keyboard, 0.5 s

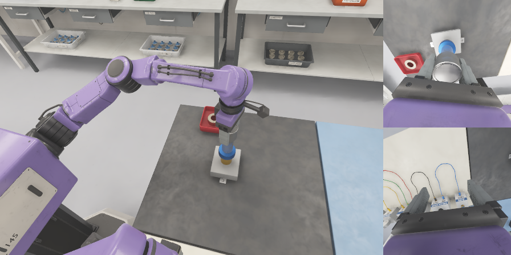R -78 449 23, 0 100 0, 33 0 94, 94. L 81 561 437, 0 100 0, -54 0 -84, 54. Base. Camera 756, -5 76 64, 100 7 0

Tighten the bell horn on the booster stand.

L> d1 e14 x10
